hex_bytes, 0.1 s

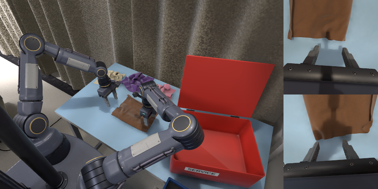R 45 801 589, 6 100 -4, 53 0 85, 60. L -177 801 723, 17 98 -11, -53 0 -85, 60. Base. Camera 868, 0 72 70, 100 0 0

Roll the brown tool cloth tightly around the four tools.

8047FE80A80080080074780A80480D7F97F37FE743800800800
